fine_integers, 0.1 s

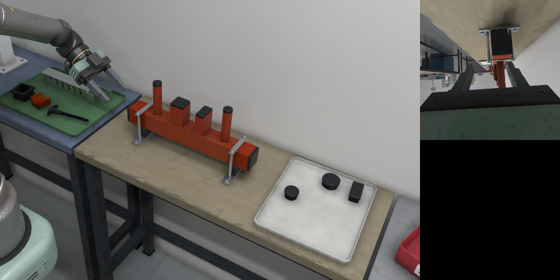R 593 153 133, 1 -82 -57, 100 1 0, 64. Base. Camera -264 -615 882, 69 36 -63, 51 -86 6
59280,15325,13281,16313,16527,-8523,6439,0,0,0

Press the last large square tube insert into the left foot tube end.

done
